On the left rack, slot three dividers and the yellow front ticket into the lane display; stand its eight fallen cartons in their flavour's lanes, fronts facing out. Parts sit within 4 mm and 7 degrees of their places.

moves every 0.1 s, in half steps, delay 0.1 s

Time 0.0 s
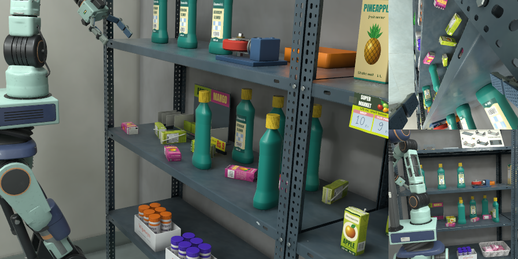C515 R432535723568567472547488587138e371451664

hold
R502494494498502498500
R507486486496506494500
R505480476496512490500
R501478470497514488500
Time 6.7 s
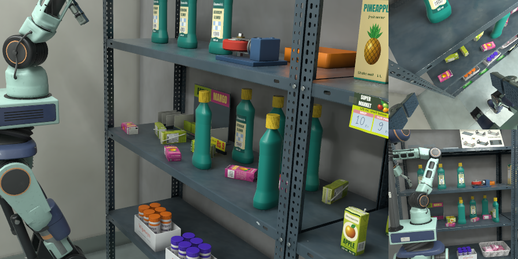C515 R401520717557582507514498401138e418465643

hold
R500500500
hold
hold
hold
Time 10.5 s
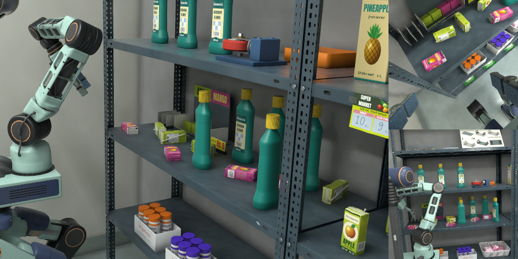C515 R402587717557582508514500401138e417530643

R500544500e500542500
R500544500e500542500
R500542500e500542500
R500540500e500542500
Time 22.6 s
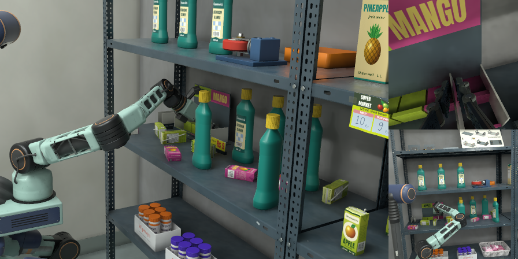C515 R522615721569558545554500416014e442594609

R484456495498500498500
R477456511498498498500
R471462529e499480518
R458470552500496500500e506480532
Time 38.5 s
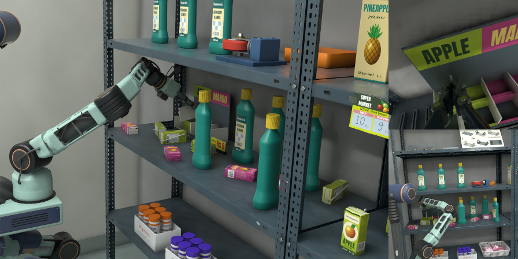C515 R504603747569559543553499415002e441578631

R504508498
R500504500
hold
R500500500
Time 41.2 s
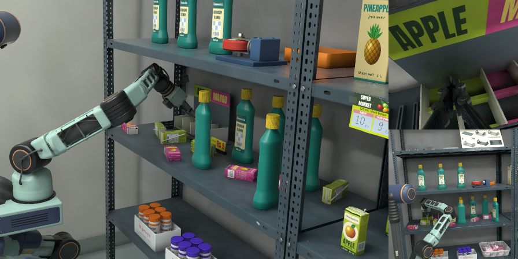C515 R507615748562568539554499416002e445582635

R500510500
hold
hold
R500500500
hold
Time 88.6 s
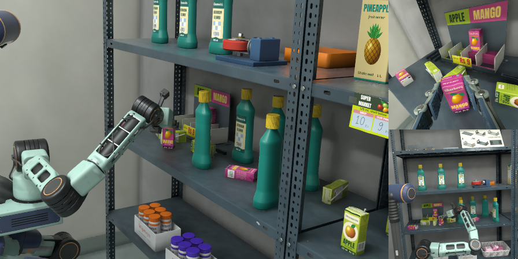C515 R483603682522540589597499476045e415629572

R548454536502528500500
R558454543502534498500
R564456545502536498500e505412518
R564460547502538498500e503404526
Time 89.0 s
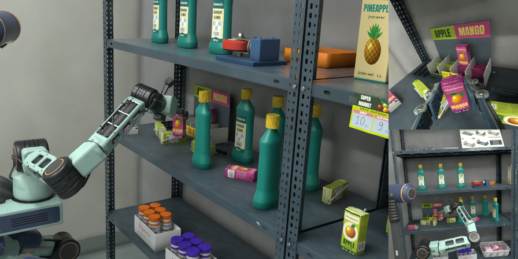C515 R495594691542539582589499455045e417612575

R566464549502538498500
R566470547502538498500
R566482545502538498500
R564494547502536500500e495388570
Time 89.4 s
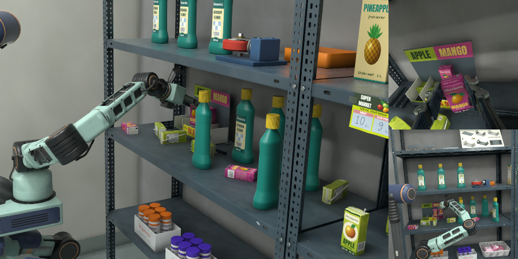C515 R508588701561538569575499434045e416587585

R560510543500532502500e504408576
R552518537500528502500e509430572
R539516526500520500500
R525514517500514500500
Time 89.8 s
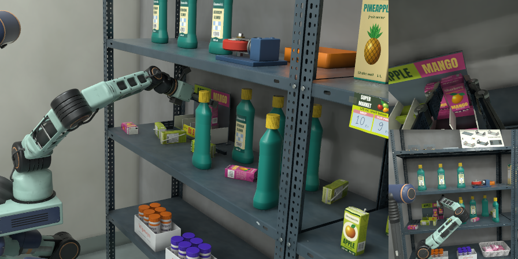C515 R520591710575539554558500419045e418572600

hold
R502502502
hold
hold
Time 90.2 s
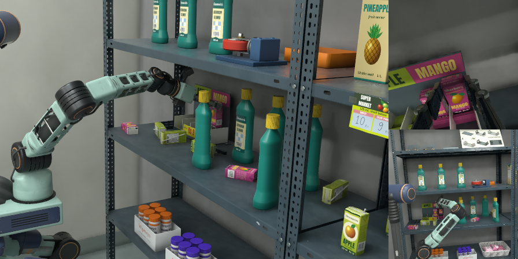C515 R522592711576539551556500417045e419570602

R510500500504500502500
R520500503506500504500
R522504503508500504500
R514508503506500504500
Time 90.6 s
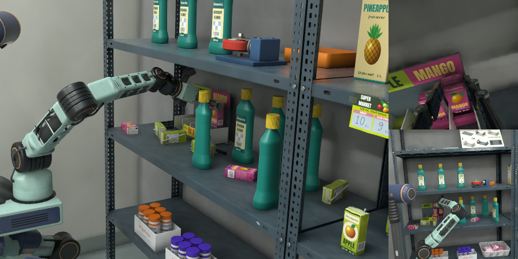C515 R525592712576540552556504417045e422572603

R508518500
R502524500
R500526500
R498522500
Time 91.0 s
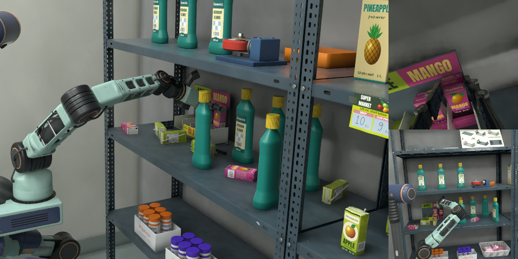C515 R526597712575540553555506417045e423573603

R498518500
R500514500
R500508500
R500504500500500500504
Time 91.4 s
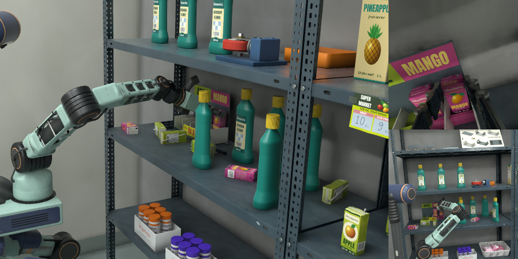C515 R526600712575540553555506417045e423574602

R500502500
hold
hold
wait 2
R498484500
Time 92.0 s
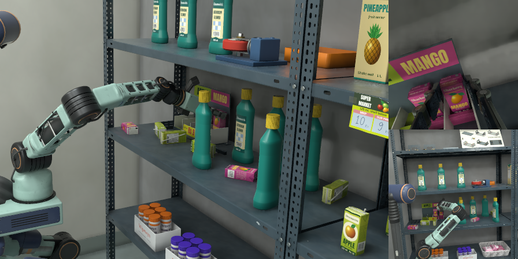C515 R526600712575540553555506417049e423574602

R496470498e496496498
R492466494
R488472491500502500500
R472480493498504502500
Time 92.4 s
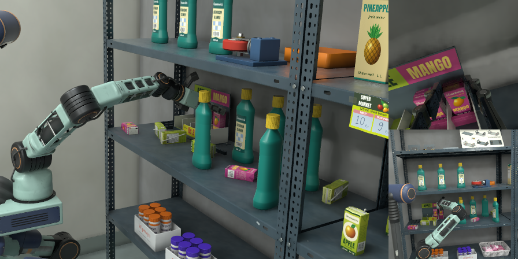C515 R525595711575540553555506417049e421572602

R454490496498506504500
R436504507496510508500
R421514520493512512510
R412524532493512516500e467458530
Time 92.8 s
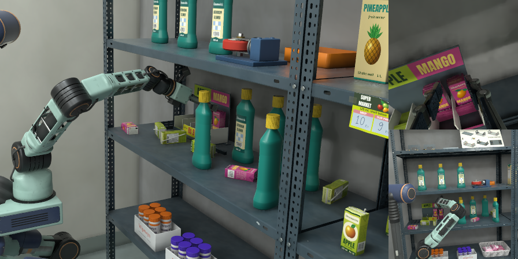C515 R513594711576544547550506413049e413564604

R412530536493512516535e474460537
R412534540493514516500e476458545
R410534542491514516540
R412534542491512516533
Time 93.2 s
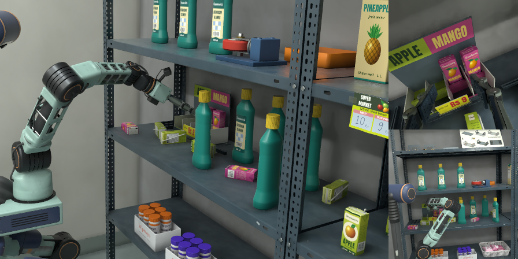C515 R492602720575556535539506408091e407555613

R414534540493512516532
R424530534493512514500
R437524529493510512500
R455518522496506510500
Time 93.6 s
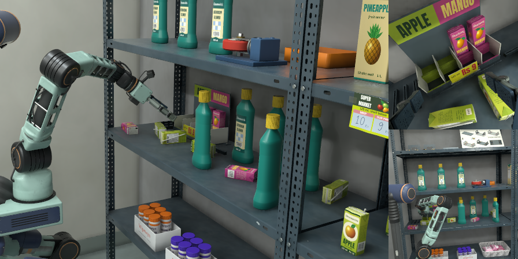C515 R475608727572564525530504405123e402548625

R471512513498502506500
R488506505
R496502502500500502500
R500500500
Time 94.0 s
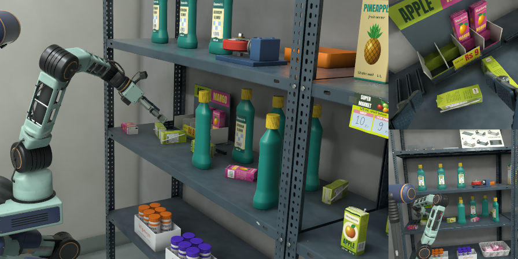C515 R471610729571566524528504404123e401547628

hold
R500500500
R500510500498500506500
R498522500493500512500
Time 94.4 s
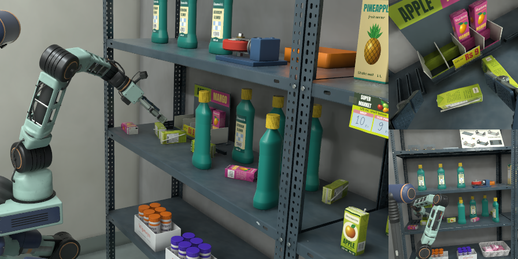C515 R471610729570567524528504404123e402547628

R498536500491498520500
R496544500489498526500
R498546500489498527500
R496542500489496526500
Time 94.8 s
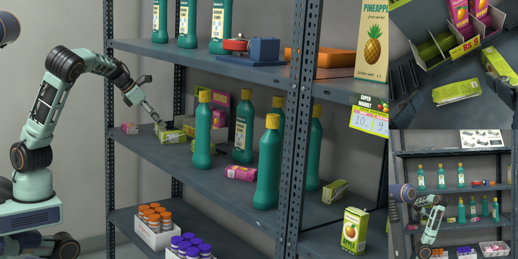C515 R470618729559579519528502404123e408549632

R500528498493498520500
R502514496497498514500
hold
R500502498
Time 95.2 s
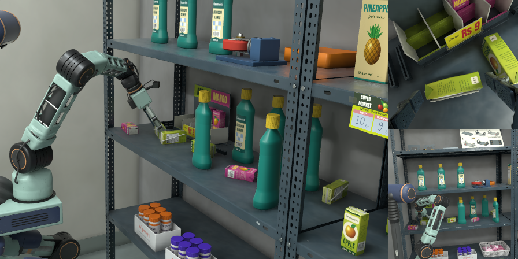C515 R470623728547587516530501405123e414552632

hold
R500500500500500500473
hold
hold
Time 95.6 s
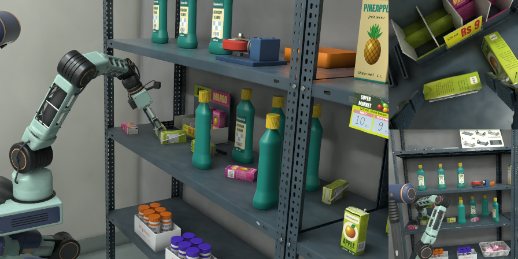C515 R470623728547587516530502405111e413552632

hold
hold
hold
hold
hold
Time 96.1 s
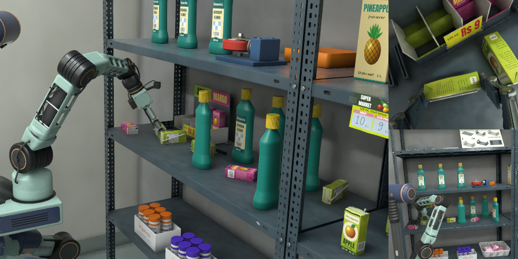C515 R470623728547587516530502405097e413552632

R496492498500500498500
R488484493500500496500
R473478483502498492500e475494473
R459478470502496492500e470498453
R456480456502496494500e475508437
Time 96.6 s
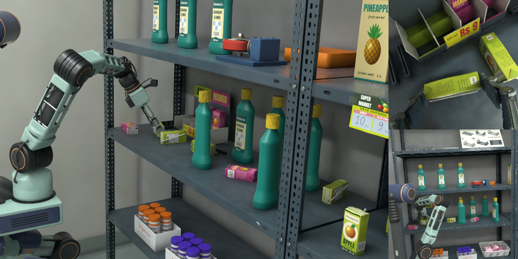C515 R466620726550585518531501405097e408551626

R463484442502494498500
R484490423500490502500
R502494410498488502500
R519498403498486504500
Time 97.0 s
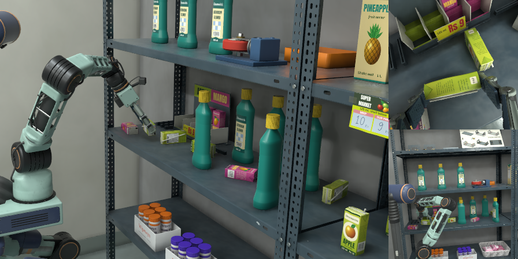C515 R460617712550584522537501407097e407558607

R527502401498484504500
R533506401496484506500
R532508407496486504500
R530514415496488504500e495564440
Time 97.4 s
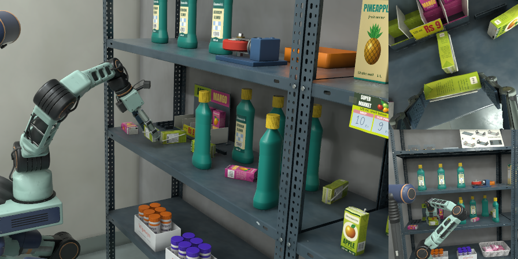C515 R466617691545585526548501412097e406574588

R523516433498490502500
R518516455498492502500
R511514471
R505514486
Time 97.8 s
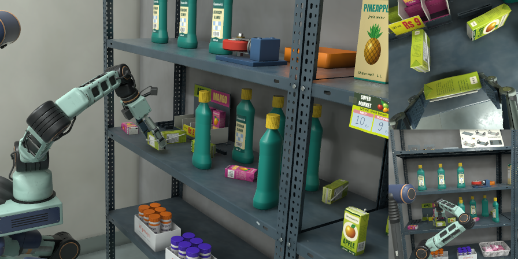C515 R471621677541586528555501416097e405583580

R502514496
R500510500
hold
hold
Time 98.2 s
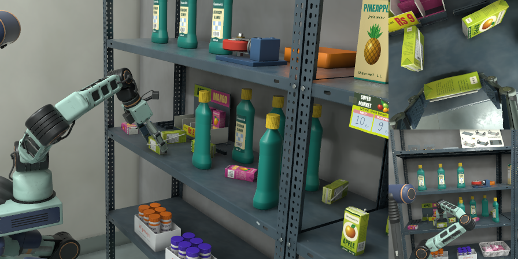C515 R471623677542586528554501416097e404584580

R500500500500498500526
hold
hold
hold
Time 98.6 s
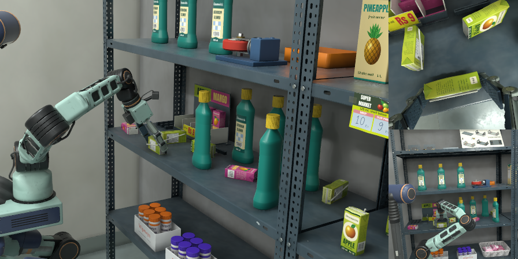C515 R471623677541586528555501416121e405584580

hold
hold
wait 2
Re492488504
Re472466509
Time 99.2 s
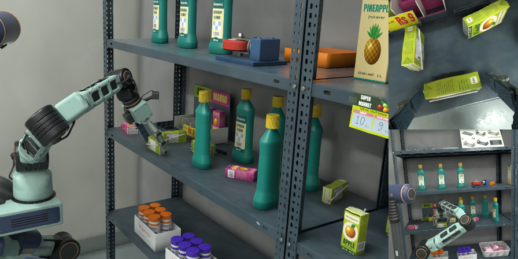C515 R471623677541586528555501416124e404583580

Re457452514
Re453448518
R500498500e453450522
Re469468517
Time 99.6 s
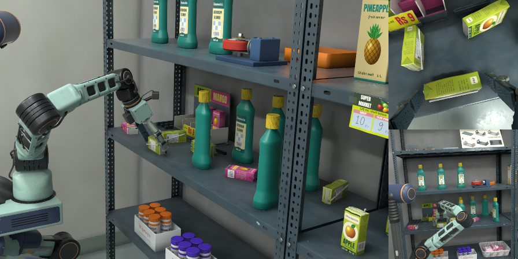C515 R471623677541587528555501416124e394572584

hold
hold
hold
R486498491496496500500
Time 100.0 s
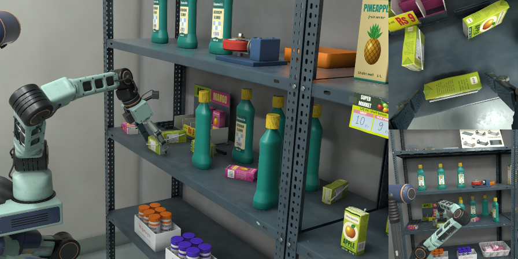C515 R471623677541587528555501416124e393571584

R471496481490492500500
R461492472484488497500
R459490470480486497500
R467490476476482497500
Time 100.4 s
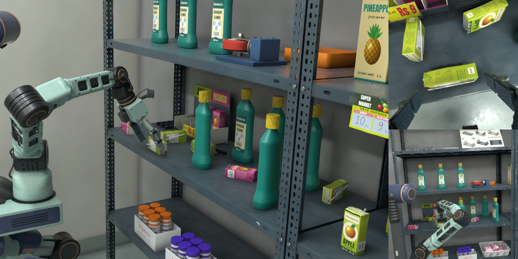C515 R464621672541588523562492422124e388572582

R479490485472478497500
R490492496470478497500
R496490504470478497500
R500490506470478497500
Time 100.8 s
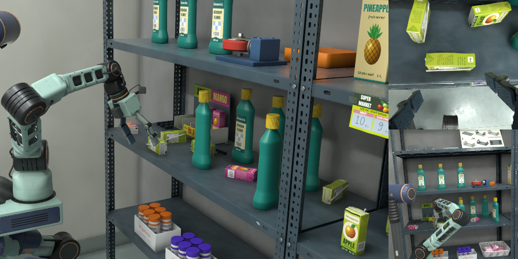C515 R461619670541591512572476434124e389568586

R502492508472478497497
R504492508472478499500
R504492508470478499490
R504492510470478497500
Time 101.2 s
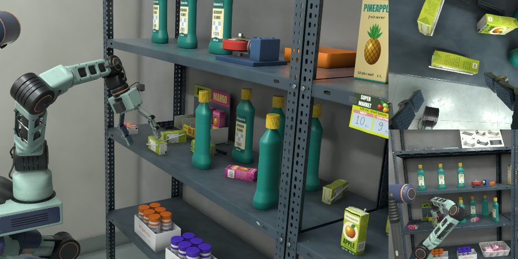C515 R461617671542591497582461457115e393562594

R506492510472478497491
R506492510472478499500
R506492510472478501491
R504492510472478501500
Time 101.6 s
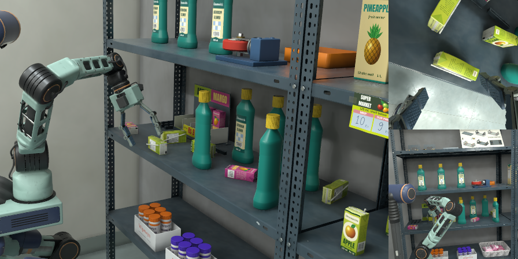C515 R462616673544589487586454478105e396556603

R504490508472476501490
R504490510472476501500
R506492510472478501490
R506492510472478501500
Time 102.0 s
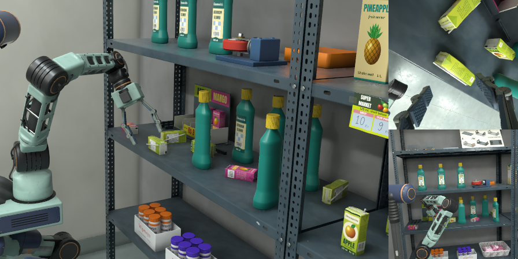C515 R463614675547585476588453504089e398552611

R506492508472478501491
R504492510470478503500
R503492512472478503491
R506490510472478505500
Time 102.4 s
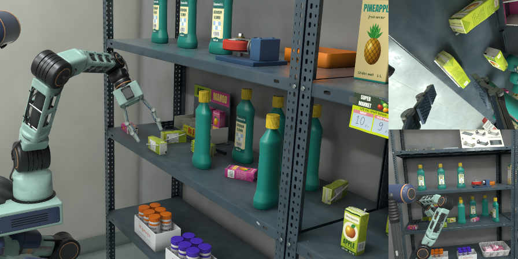C515 R464612678551579465585459531070e399549619

R506490508472478505497
R506492510470478505500
R504492510470478505500
R503490512472478505500
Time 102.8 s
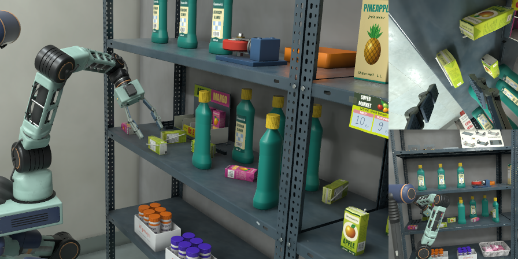C515 R466610680554572457580471553067e399546628

R504490510472480505500
R506492508474482505500
R506494508478486505500
R502496506486490503500
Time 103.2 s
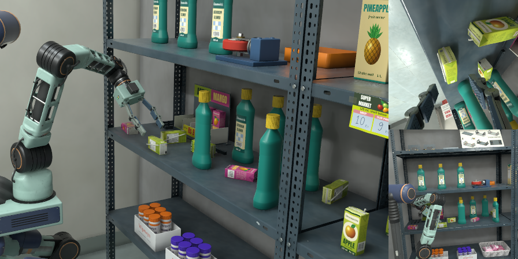C515 R467608682558565451573486567067e398544635

R500498504492494502500
R500498500496496502500
hold
R500500500500500500500
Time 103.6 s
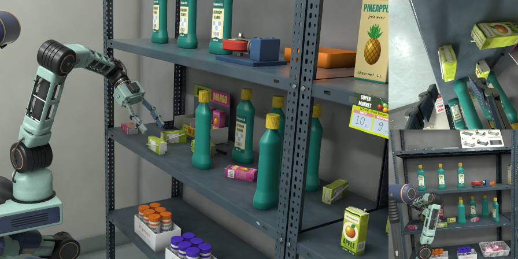C515 R467607683559564450570490570067e397544636

hold
R500502500
R502512500502500504500
R504526500504500510500
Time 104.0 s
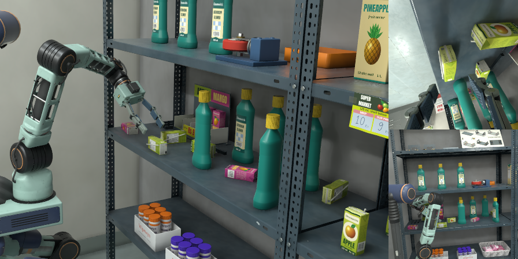C515 R467608682559564450570490570067e398544636

R506540500505500516500
R508548500507502520500
R508550498507502522500
R506544498507500520500
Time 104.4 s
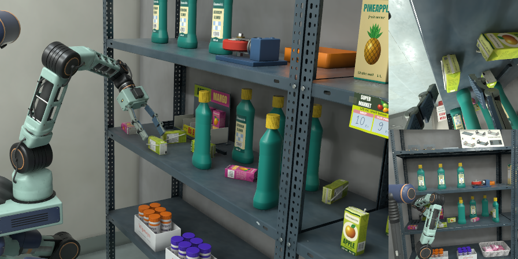C515 R468617682549573452572497569067e404547635

R506530500507500516500
R504514500506500510500
R502504500
hold
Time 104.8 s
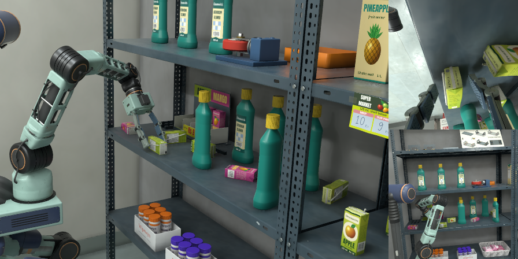C515 R469622682541580455572501569067e408549633

hold
R500500500500500500463
hold
hold
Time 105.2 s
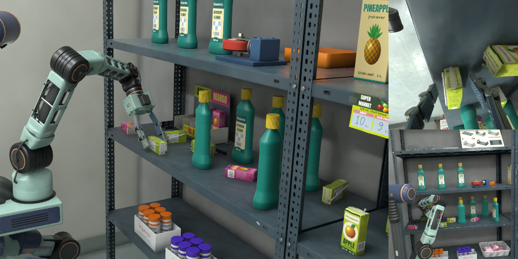C515 R469622682541580456572501569060e408549633

hold
hold
hold
hold
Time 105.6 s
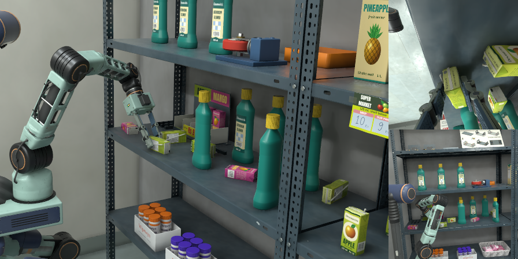C515 R469622682541580456572501569033e408549633

hold
Re516510491
Re537524482
Re547532478
R500500500e551536478
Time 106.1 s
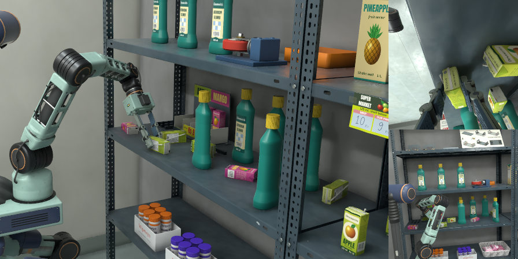C515 R469622682541580456572501569033e414553630

Re551538480
Re539532488
hold
hold
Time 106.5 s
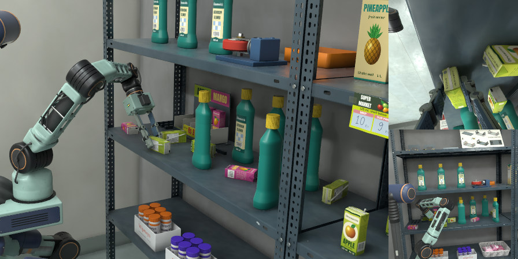C515 R469622682541580456572501569033e422559627

R498490500502500500500
R496480504504502496500e476482501
R492476508508506490500e456468504
R487478515515508487500e442460501
